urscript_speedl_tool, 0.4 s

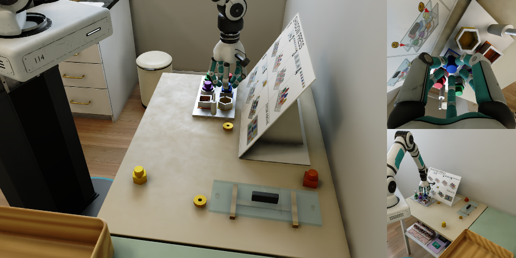R 107 572 967, 0 100 -1, -87 0 50, 36, tips 0 -26 147, 25 -8 146, 15 21 147, -15 21 147, -25 -8 147. Base. Camera 1418, -1 62 78, 100 1 0

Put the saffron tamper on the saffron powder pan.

speedl(in_tool([0.083, 0.004, -0.099, 0.00, 0.00, -0.01]), a=5)
rq_move(198)
set_thumb([0.000, 0.000, 0.000])
set_index([0.000, 0.000, 0.000])
set_middle([0.000, 0.000, 0.000])
set_ring([0.000, 0.000, 0.000])
set_little([0.000, 0.000, 0.000])
set_base([0.000, 0.000, 0.000])
